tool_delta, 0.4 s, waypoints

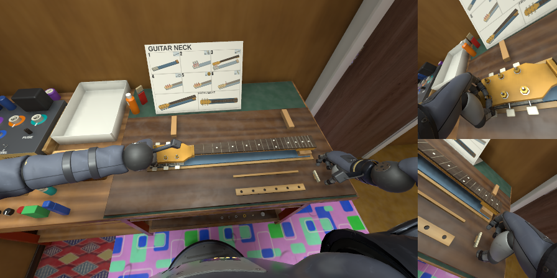R 407 585 279, 0 100 0, -7 0 100, 36, tips 15 11 125, 15 82 126, 6 43 74, -10 40 66, -22 39 60. L -207 586 331, -1 100 0, 39 0 -92, 2, tips 20 -34 106, 18 -57 109, 7 -45 63, -10 -42 56, -22 -42 50. Base. Head -9 54. Camera 1492, 0 81 59, 100 0 0

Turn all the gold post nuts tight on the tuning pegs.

R499500500500500500501t500500500i500500500m500500500r500500500l500500500 L501500501500500501504t500503500i499497500m500500500r500500500l500500500 B500500500
